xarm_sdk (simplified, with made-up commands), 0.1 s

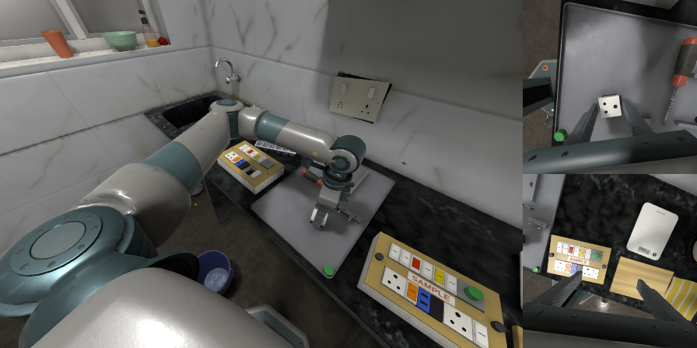R 440 -383 1090, 0 0 -100, 0 -100 0, 128. L 489 53 879, 0 0 -100, 100 9 0, 58. Base. Camera 123 43 1388, 59 39 -71, 55 -84 0
right.set_servo_cartesian([440.1, -383.3, 1089.5, 180.0, 0.2, 0.0])
right.set_gripper_position(850)
left.set_servo_cartesian([488.9, 53.4, 878.8, 179.9, 0.1, 95.4])
left.set_gripper_position(383)
base.move(0.0, 0.0, 0.0)

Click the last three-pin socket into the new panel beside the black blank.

right.set_servo_cartesian([440.1, -383.3, 1089.5, 180.0, 0.1, 0.0])
left.set_servo_cartesian([489.2, 53.4, 878.0, 180.0, 0.1, 95.4])
left.set_gripper_position(117)
base.move(-0.1, -0.1, 0.0)
